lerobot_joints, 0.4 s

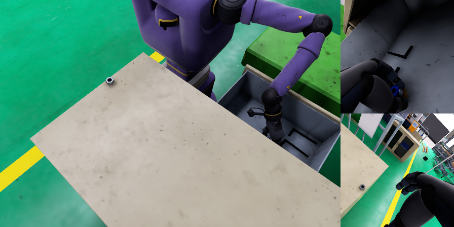R joints 138 18 -75 96 95 -106 80, 408 -38 1304, 0 0 -100, 100 0 0, 83, tips 17 -11 104, 26 92 107, 7 92 107. L joints 86 113 -112 113 36 -52 93, 272 657 840, -1 0 -100, -42 -91 0, 15, tips 17 -24 106, 26 -54 106, 7 -54 106. Torso joints 313. Camera 838 630 1742, -38 -34 -86, -67 74 0
{"right_j1.pos": 137.6, "right_j2.pos": 17.7, "right_j3.pos": -74.6, "right_j4.pos": 96.3, "right_j5.pos": 95.3, "right_j6.pos": -106.0, "right_j7.pos": 79.8, "right_grip.pos": 100, "right_thumb_x.pos": 16.7, "right_thumb_y.pos": -10.8, "right_thumb_z.pos": 104.2, "right_index_x.pos": 26.3, "right_index_y.pos": 91.8, "right_index_z.pos": 106.6, "right_middle_x.pos": 7.2, "right_middle_y.pos": 91.8, "right_middle_z.pos": 106.6, "left_j1.pos": 85.8, "left_j2.pos": 112.8, "left_j3.pos": -112.1, "left_j4.pos": 112.9, "left_j5.pos": 35.9, "left_j6.pos": -52.2, "left_j7.pos": 93.0, "left_grip.pos": 18, "left_thumb_x.pos": 16.9, "left_thumb_y.pos": -23.9, "left_thumb_z.pos": 105.7, "left_index_x.pos": 26.3, "left_index_y.pos": -54.1, "left_index_z.pos": 106.2, "left_middle_x.pos": 7.2, "left_middle_y.pos": -54.1, "left_middle_z.pos": 106.2, "t1.pos": 313.2}

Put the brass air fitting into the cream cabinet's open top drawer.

{"right_j1.pos": 137.6, "right_j2.pos": 17.7, "right_j3.pos": -74.6, "right_j4.pos": 96.3, "right_j5.pos": 95.3, "right_j6.pos": -106.0, "right_j7.pos": 79.8, "right_grip.pos": 100, "right_thumb_x.pos": 16.7, "right_thumb_y.pos": -10.8, "right_thumb_z.pos": 104.2, "right_index_x.pos": 26.3, "right_index_y.pos": 91.7, "right_index_z.pos": 106.6, "right_middle_x.pos": 7.2, "right_middle_y.pos": 91.7, "right_middle_z.pos": 106.6, "left_j1.pos": 85.8, "left_j2.pos": 112.8, "left_j3.pos": -111.6, "left_j4.pos": 113.1, "left_j5.pos": 36.2, "left_j6.pos": -52.6, "left_j7.pos": 92.7, "left_grip.pos": 18, "left_thumb_x.pos": 16.9, "left_thumb_y.pos": -22.3, "left_thumb_z.pos": 105.7, "left_index_x.pos": 26.3, "left_index_y.pos": -54.7, "left_index_z.pos": 106.2, "left_middle_x.pos": 7.2, "left_middle_y.pos": -54.7, "left_middle_z.pos": 106.2, "t1.pos": 313.2}
